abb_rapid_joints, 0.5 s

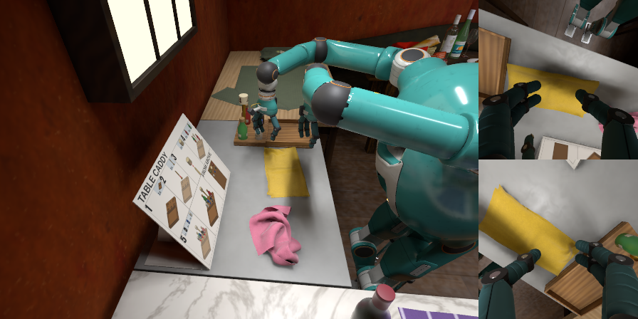R joints 91 58 -70 95 92 -89 100, 506 -183 144, -1 1 -100, 72 -70 -1, 51, tips 0 -35 145, 12 33 147, -12 33 146. L joints 116 16 -84 89 -78 79 -158, 355 -138 154, -1 0 -100, -28 96 0, 51, tips 0 35 146, 12 -34 147, -12 -34 147. Torso joints 463. Base. Camera 484 718 711, 11 -78 -61, -99 -11 -4
T_ROB_R: MoveAbsJ [90.9,58.3,-69.8,94.5,92.3,-88.9,100.1], vmax, fine, tool0;
T_ROB_R: g_MoveTo 51.5;
T_ROB_R: Set_thumb [0.0,-35.1,145.4];
T_ROB_R: Set_index [11.5,33.5,146.6];
T_ROB_R: Set_middle [-11.5,33.5,146.3];
T_ROB_L: MoveAbsJ [115.7,15.9,-83.7,89.0,-78.3,79.3,-158.5], vmax, fine, tool0;
T_ROB_L: g_MoveTo 51.4;
T_ROB_L: Set_thumb [0.0,34.8,145.7];
T_ROB_L: Set_index [11.5,-33.7,146.6];
T_ROB_L: Set_middle [-11.5,-33.8,146.6];
Set_torso [463.0];
Set_base [0.0,0.0,0.0];

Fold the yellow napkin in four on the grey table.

T_ROB_R: MoveAbsJ [92.3,55.1,-69.5,93.1,92.3,-90.2,124.1], vmax, fine, tool0;
T_ROB_R: g_MoveTo 51.6;
T_ROB_R: Set_thumb [0.0,-35.4,145.4];
T_ROB_R: Set_middle [-11.5,33.5,146.2];
T_ROB_L: Set_thumb [0.0,34.9,145.7];
T_ROB_L: Set_index [11.5,-33.8,146.5];
T_ROB_L: Set_middle [-11.5,-33.9,146.5];
